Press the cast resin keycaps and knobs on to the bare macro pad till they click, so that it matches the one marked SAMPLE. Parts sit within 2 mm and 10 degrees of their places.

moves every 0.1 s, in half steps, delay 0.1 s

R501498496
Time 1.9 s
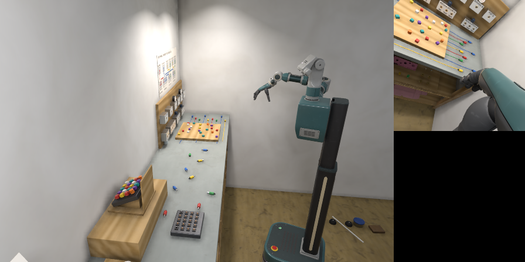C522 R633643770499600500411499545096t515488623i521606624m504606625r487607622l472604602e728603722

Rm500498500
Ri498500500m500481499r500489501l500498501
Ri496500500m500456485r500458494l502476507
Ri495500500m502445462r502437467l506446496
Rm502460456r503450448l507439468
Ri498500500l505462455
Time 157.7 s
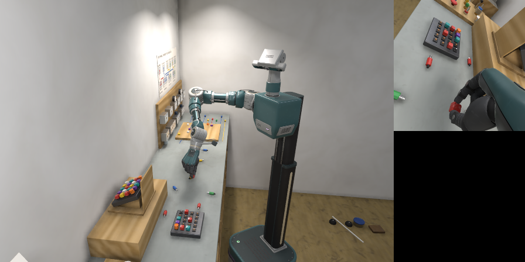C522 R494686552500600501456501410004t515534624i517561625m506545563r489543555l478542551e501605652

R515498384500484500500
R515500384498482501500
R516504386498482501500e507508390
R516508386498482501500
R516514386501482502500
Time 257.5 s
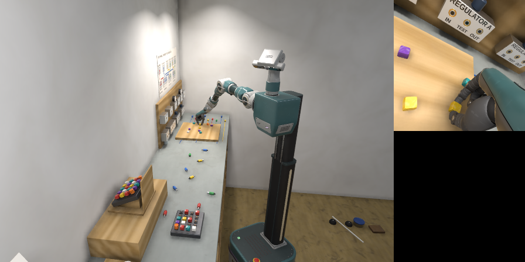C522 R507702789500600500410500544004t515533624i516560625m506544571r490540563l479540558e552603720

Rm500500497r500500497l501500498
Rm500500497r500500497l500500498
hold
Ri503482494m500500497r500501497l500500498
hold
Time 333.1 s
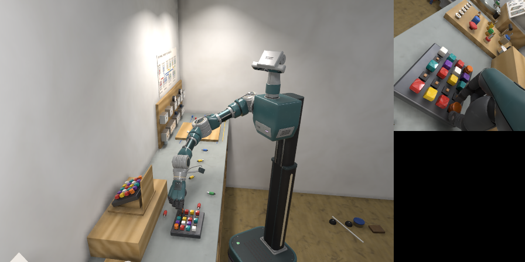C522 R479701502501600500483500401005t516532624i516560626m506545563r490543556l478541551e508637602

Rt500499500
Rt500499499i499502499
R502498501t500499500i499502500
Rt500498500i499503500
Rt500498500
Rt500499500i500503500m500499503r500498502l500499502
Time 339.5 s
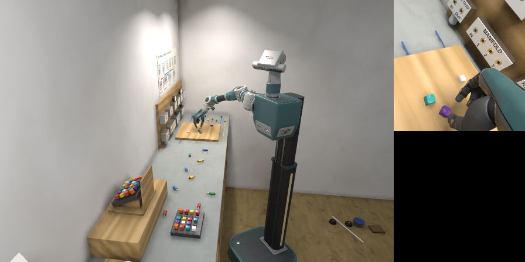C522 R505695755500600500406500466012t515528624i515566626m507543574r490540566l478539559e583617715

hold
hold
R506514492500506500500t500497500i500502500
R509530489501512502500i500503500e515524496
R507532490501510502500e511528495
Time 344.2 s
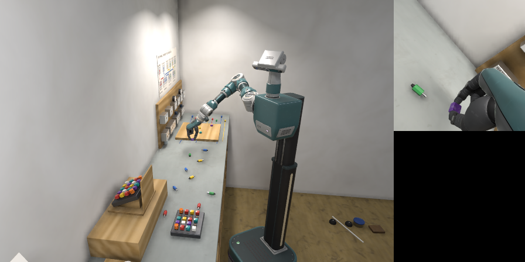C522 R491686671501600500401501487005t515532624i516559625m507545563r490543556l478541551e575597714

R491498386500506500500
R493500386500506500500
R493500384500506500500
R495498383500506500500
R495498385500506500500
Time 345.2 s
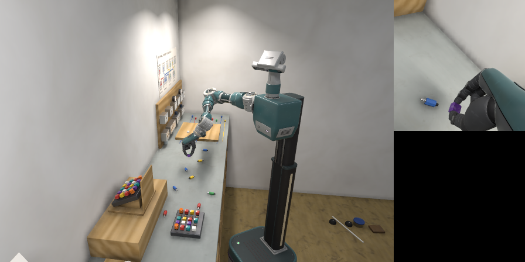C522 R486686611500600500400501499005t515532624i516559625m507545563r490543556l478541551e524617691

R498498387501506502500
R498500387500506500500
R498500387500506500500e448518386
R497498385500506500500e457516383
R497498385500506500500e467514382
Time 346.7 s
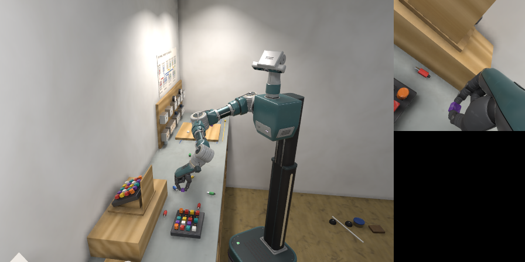C522 R481688522500600501401500514004t517533624i516560626m507545563r490543556l478541551e506629601

R496520433500502500500
R498520461500502500500
R500516484499502502500
R499508496
hold
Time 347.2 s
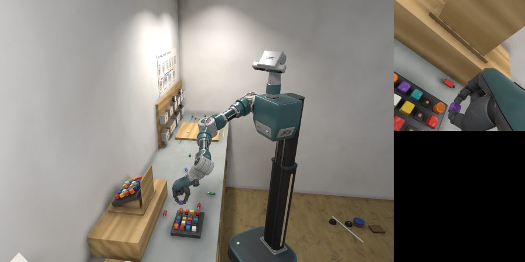C522 R480693506501600501402500517004t517533624i516560626m507545563r490543556l478541551e516630584

hold
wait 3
R503500503
R504500505t501516495
hold
hold
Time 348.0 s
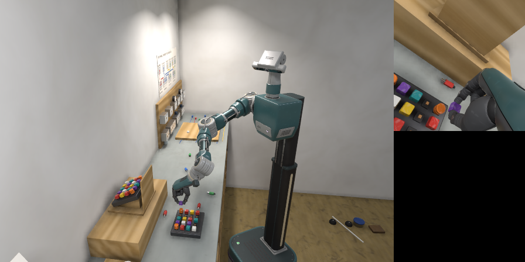C522 R479693507500600500402500517004t517533624i516560626m507545563r490543556l478541551e515631584

hold
B503504500
B508514500
B514524500
B515526500
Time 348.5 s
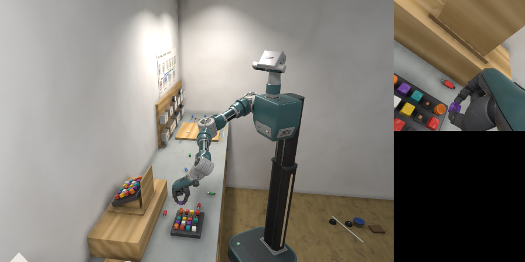C522 R479693505500600500402500517004t516533624i516560626m507545563r490543556l478541551e515631582

B511517500
hold
hold
hold
hold
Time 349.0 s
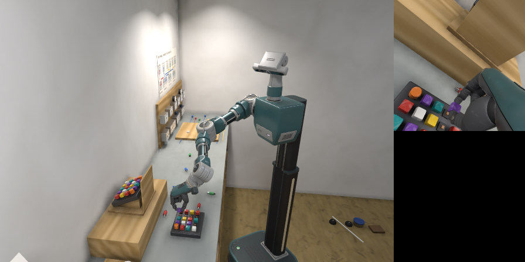C522 R478693495500600501402500517004t516533624i516560626m507545563r490543556l478541551e513631574

hold
hold
hold
hold
hold
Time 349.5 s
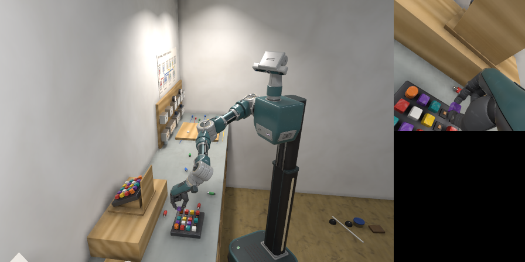C522 R478693496500600500402500517004t516533624i516560626m507545563r490543556l478541551e514631574

hold
R504522499500496500500
R505542496500494500500
R507538496500494500500
R503516497
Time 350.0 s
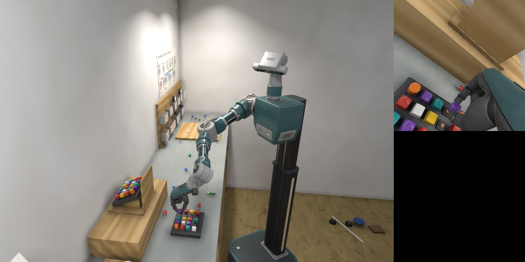C522 R478697496500600501401500515004t516533624i516560626m507545563r490543556l478541551e515633573

R502508501498500501500
R502508501
R502508501
R502508499
R502506501
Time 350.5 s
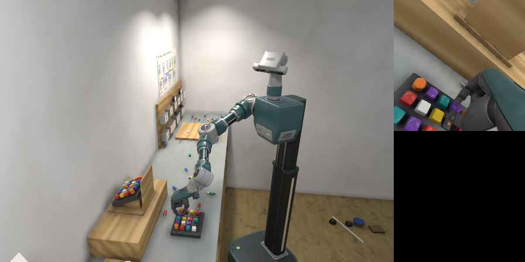C522 R479701495500600500401500514004t516533624i516560626m507545563r490543556l478541551e516635573

hold
R501500502
R502494499
hold
R502494501
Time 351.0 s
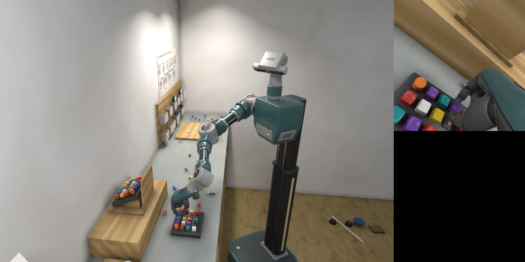C522 R479701496500600500401500514004t516533624i516560626m507545563r490543556l478541551e516635573

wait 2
Rt500512496i501487496
Rt500504499i500496499
Rt500499500i500501500
Rt500499500
Rt500498500i500501500
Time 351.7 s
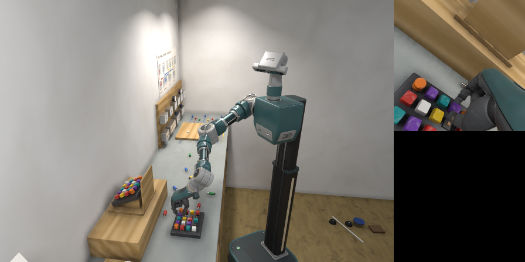C522 R479701496500600500401500514006t516531624i515561626m507545562r490543556l478541551e516635573

Rt500498500i500502500
Rt500497500i500503500
R502500499t500498500i500504500m500500501r500500501l500500501
Rm500499505r500500503
Rm500497506r500499503l501498505
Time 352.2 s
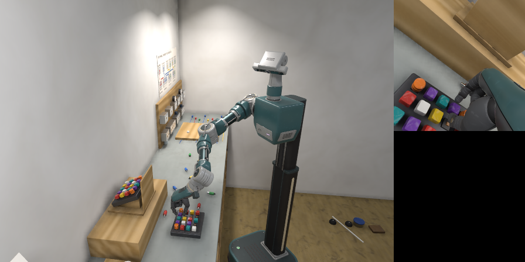C522 R478701496500600500401500514011t516528624i516565626m507545563r490542556l478541551e516635573

R502498501m499499508r500498507l500499503
R502488501t499500500l501497504
R501476504r500500504l501498503
R501462518i499499499m500500502r500500502l501499503
R501452541m500500502r500500502e464476543
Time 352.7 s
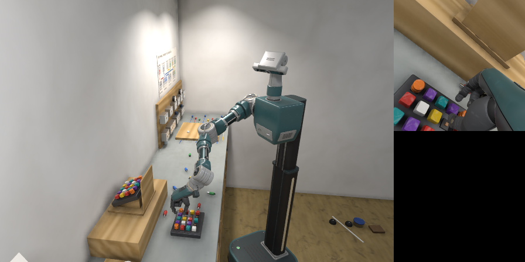C522 R479698496500600500401500514012t515528624i516567626m506543572r490540564l479538557e515634574

R498452573500502500500e451476572
R496460599500504500500m500501502l500501501e449482593
R498474613e455492606
R501482614501502498500e464494608
R501490616501502498500e472494609
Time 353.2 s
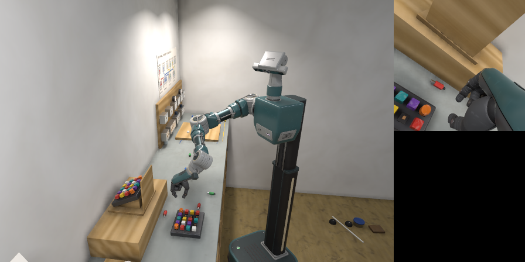C522 R478688515499600499401499516012t515528624i515566625m506543574r490540566l479539559e503629594

R501496616502504499500
R503500615
R505502615502504499500
R505500615e503490609
R504498613e510486609
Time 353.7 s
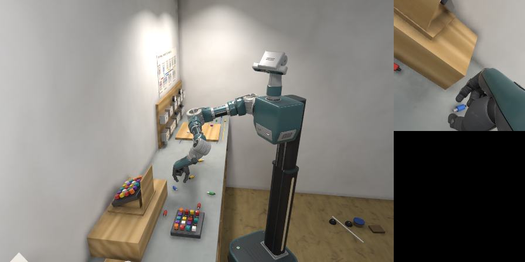C522 R478687545499600500402499518012t515528624i515566625m506544574r490540566l479539559e499629623

R506498612500502500500e518486611
R506500612499504498500e527486611
R509500614e536486608
R511500613502502499500e543480610
R510498611502502499500
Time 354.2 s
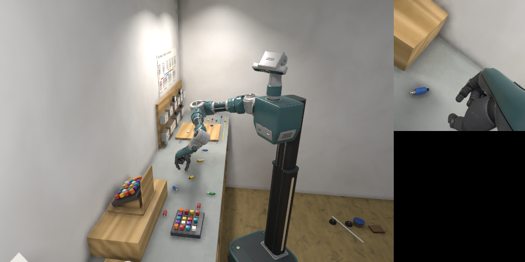C522 R479687575500600499402500521012t515528624i515566625m506544574r490540566l479539559e505625652

R510498611502504499500
R511500613
R513500613500502500500
R513498613500502500500
R515498612500504500500
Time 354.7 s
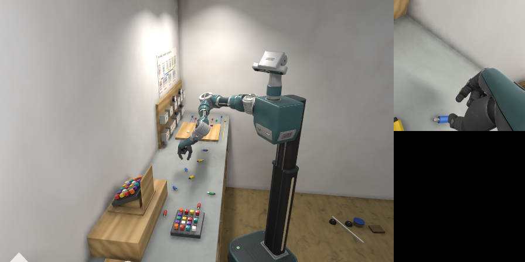C522 R481686605500600500403500523012t515528624i515566625m506544574r490540566l479539559e521619679

R514498610
R516500610500502500500
R516500612500502500500
R517500614502504499500
R517498614e599462535
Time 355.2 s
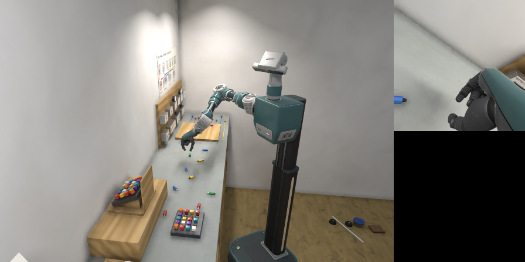C522 R485686635500600500403500525012t515528624i515566625m506544574r490540566l479539559e547609697

R520498611500502500500e601464528
R520498611498504501500e595464519
R520500611500504500500e584464512
R520500611e574466504
R520500611500502500500e569466502
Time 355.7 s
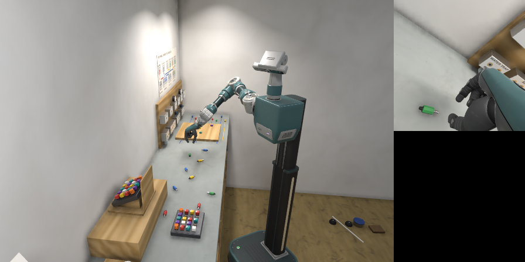C522 R490686665500600500404500528012t515528624i515566625m506544574r490540566l479539559e571599704

R522498610500504500500
R524500610
R524500610
R525500611500502500500
R524500610500504500500
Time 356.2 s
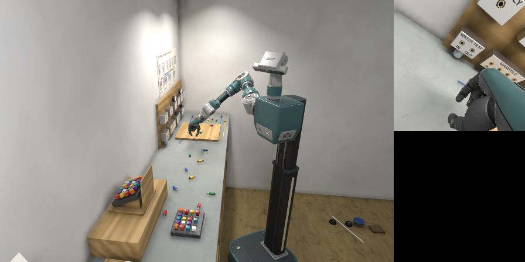C522 R496686694500600500404500529012t515528624i515566625m506544574r490540566l479539559e585590703

R526502607
R526504603500504500500
R525504599
R525512597502504499500
R528520600
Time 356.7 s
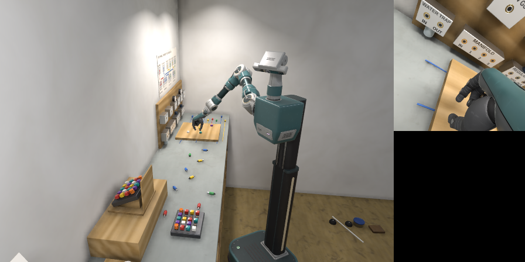C522 R502687723500600500405500532012t515528624i515566625m506544574r490540566l479539559e576576699

R527528590500502500500
R525534574500502500500
R517532545
R508526521
R503514503
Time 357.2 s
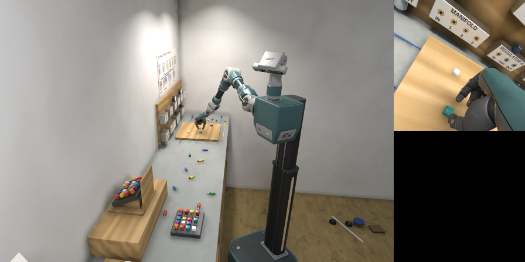C522 R508694744500600500406500533012t515528624i515566625m506544574r490540566l479539559e561581697

R501506498
hold
hold
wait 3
R500498494
hold
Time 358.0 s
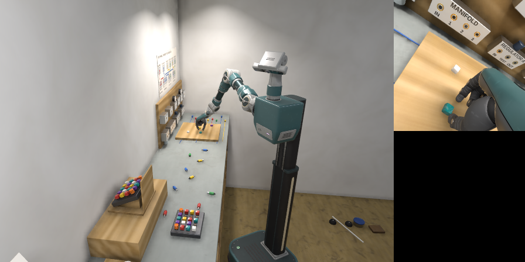C522 R508696745500600500406500534012t515528624i515566625m506544574r490540566l479539559e560583698

R501498496500502500500
hold
hold
R498514499501504504500t500497500i500503500
R495528497502508508500
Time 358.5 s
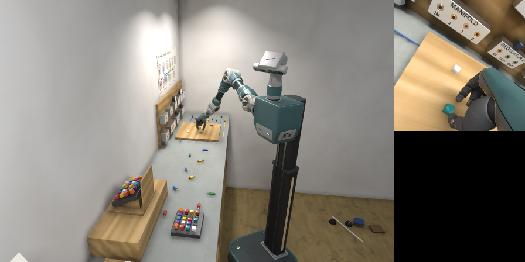C522 R508696745500600500406500535012t515528624i515566625m506544574r490540566l479539559e560582698

R497532497e513540515
R501524496502502501500e503530510
R501516496
R501510496
R501508496
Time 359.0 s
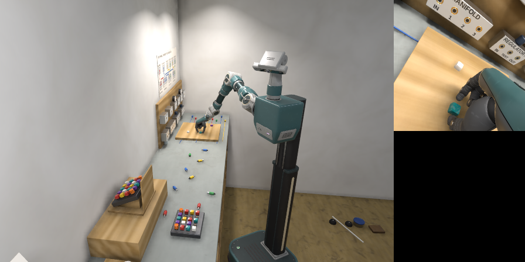C522 R507702745497600502408496538016t515525624i515569625m506544575r490540566l479539559e563588701

hold
hold
R499502496
R499496496
Rt501499500
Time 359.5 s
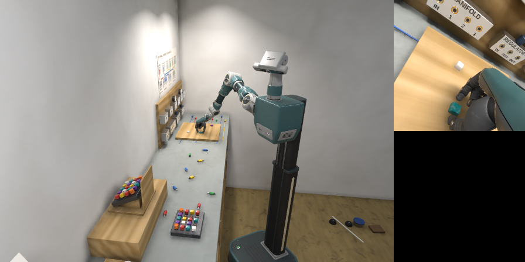C522 R507702745497600502408497538016t514525624i515569625m506544575r490540566l479539559e563588700

hold
R503496495
hold
hold
hold
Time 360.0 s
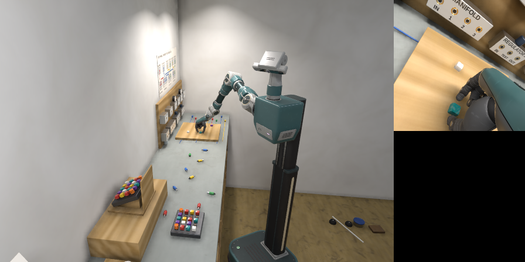C522 R507701745497600502408497538017t515524624i515569625m506544575r490540566l479539559e563588700

hold
R501498498
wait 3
Rt500504500i500496500
hold
Rt500504500i500496500
Rt500503500i500496500
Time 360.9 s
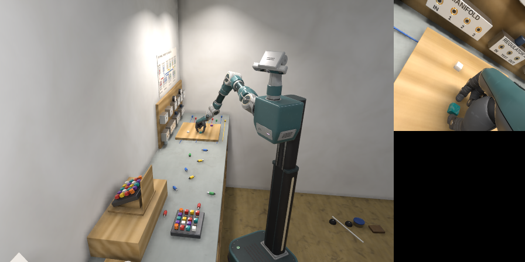C522 R507701745497600502408496538013t515527624i515566625m506544575r490540566l479539559e563588700

Rt499503500i500496500
Rt499503500i500496500
Rt500503500i501496500
Rt500504500i500495500
R501496496t501503499i501497499m500500499
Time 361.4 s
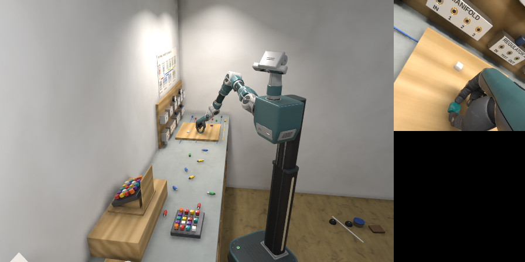C522 R507701745497600502408496538007t515531624i515561626m506544575r490540566l479539559e563588700

R501490496t501505499i501495498m500500497r500500497l500500498
R501478496
R501468498t500507498i500493498m500500497r500500497l501500497
R501470498m500500497r500500497
R501482496i501494499m500500497r500500497l500500498
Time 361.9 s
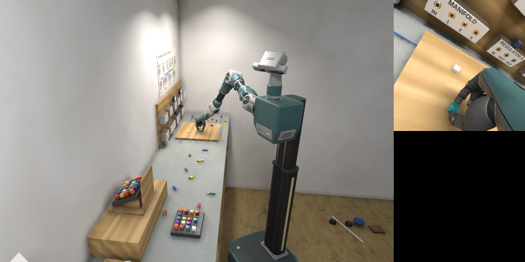C522 R507697745497600502408497538006t515531624i516560625m506544572r490540563l479539557e564584700

hold
Rt501506499m500500497r500501498l500501498
hold
R499492490
R494476479
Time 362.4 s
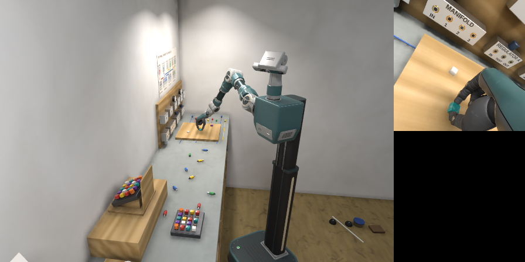C522 R507695745497600502408497538006t515531624i516560626m506544567r490541560l479540554e564583699

R488466464501498502500
R483470447
R478476437501498504500
R475480434
R479484433501498502500e582550519
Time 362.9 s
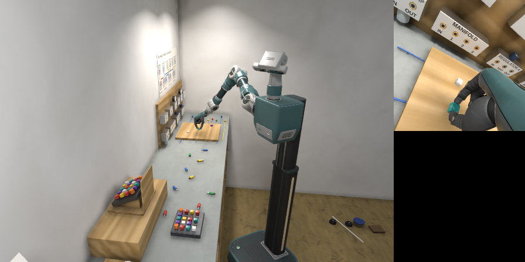C522 R503689735496600502407495537005t515531624i516560626m506544567r490541559l479540554e574579699

R481490433501498502500e553546512
R479492433501498502500e527534507
R474494420501498502500
R470494400501496504500
R468496386
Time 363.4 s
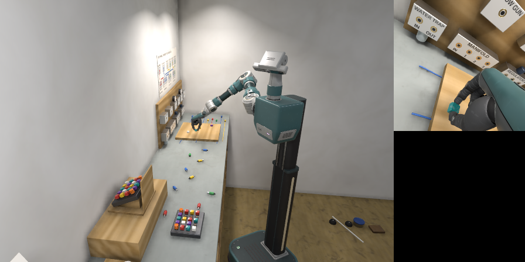C522 R498686718494600502407494536005t515532624i516560626m506544567r490541559l479540554e590591703

R470496384501498504500
R472498383501498504500
R474498385501496504500
R478500384501496504500
R480500383
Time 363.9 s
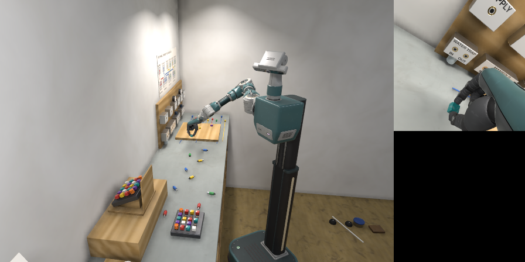C522 R490686689491600503406490533005t515532624i516560626m506544567r490541559l479540554e588603705

R482500383501498504500e430528501
R484500384
R486498383501496504500
R488498383
R490500382502498501500
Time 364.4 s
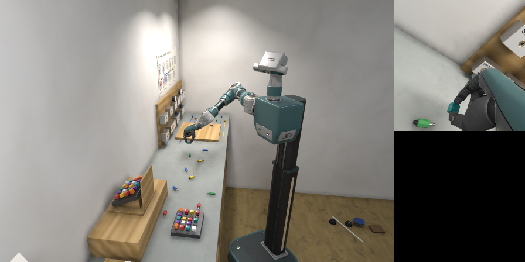C522 R485686659488599504406487531005t515532624i516560626m506544567r490541559l479540554e569609704

R492500382502498501500
R492500382501496504500
R495500383501496504500e377500437
R498500382501498504500
R498498382501498504500
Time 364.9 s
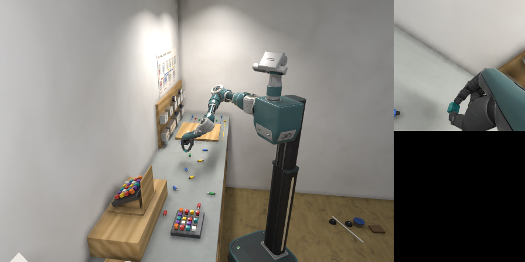C522 R482686628485599505405484529005t515532624i516560626m506544567r490541559l479540554e537611692

R501500384501496502500
R501500385501496502500t502507498m500500499e410508392
R503500385501498504500
R505498382501498504500
R505498382501498504500e441508377
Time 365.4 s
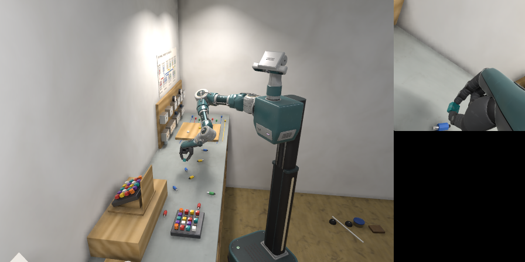C522 R481686598482598505405481526005t516532624i516560626m506544566r490541559l479540554e510613665

R505498384501496504500e453502374
R507498384501496504500e464506379
R509500383e476516384
R507500384501498504500e485518386
R507498384501496504500e494518390
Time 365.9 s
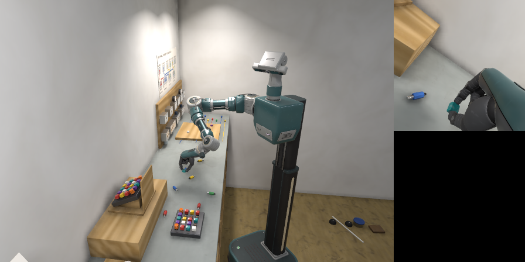C522 R482687567479598506405478524005t516532624i516560626m506544566r490541559l479540554e498615633

R509500383501496504500e502512387
R511498383501498504500
R511498383501498504500
R512500385501496504500t500506499i501493498e524514398
R512502387499496504500e531510396
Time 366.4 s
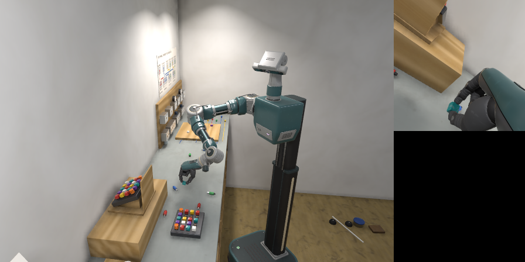C522 R483686537476597507406475522005t516532624i516560626m506544566r490541559l479540554e499620603

R512502385499496504500
R513508382499496504500e549534401
R513516384e561558406
R511524399501498504500e567568421
R509530421499498504500e565564436
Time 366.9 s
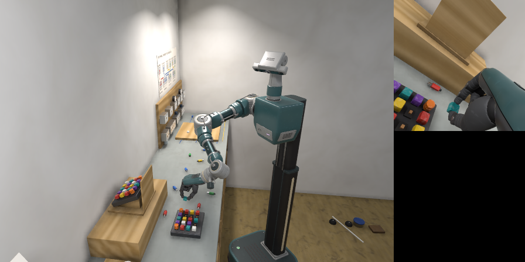C522 R486689506474596507406473519005t516532625i516560626m506544566r490541559l479540554e510627577

R506530448499498504500e551548459
R504524476e531534479
R498514494
hold
R501500502
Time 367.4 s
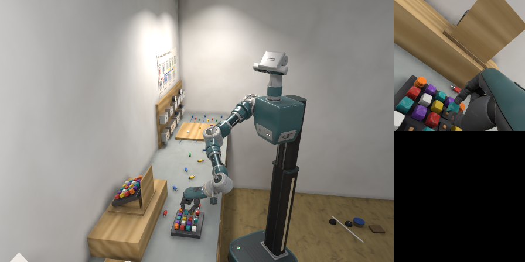C522 R487695494472596508406471518005t516532625i516560626m506544566r490541559l479540554e522637567

hold
hold
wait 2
R501500504
hold
hold
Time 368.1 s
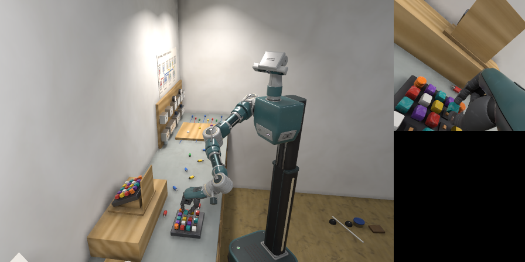C522 R486696494472596508406471518005t516532625i516560626m506544566r490541559l479540554e522638567

R502498501
hold
R501502502
R499512504499496498500
R500520506499494496500e499520513
R501518504e505524509
R503512503e508520500
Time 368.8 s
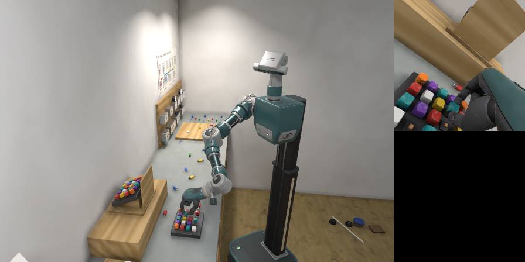C522 R486698495473596507405472516005t516532625i516560626m506544566r490541559l479540554e521639569

R502508501
R501506502
hold
hold
Rt500506498i500494498
